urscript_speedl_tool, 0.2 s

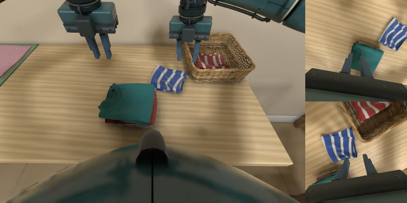R 115 287 415, 9 100 -3, 95 -10 -28, 39. L -139 232 353, 0 100 8, 100 1 -4, 22. Base. Head 0 52. Camera 426, 0 79 62, 100 0 0

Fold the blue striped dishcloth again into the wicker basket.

speedl(in_tool([0.026, -0.118, 0.040, -0.08, 0.00, -0.03]), a=5) # right
rq_move(165) # right
speedl(in_tool([-0.068, -0.158, -0.026, 0.02, -0.14, -0.07]), a=5) # left
rq_move(196) # left
set_base([0.000, 0.000, 0.00])
set_head([0.00, 0.00])
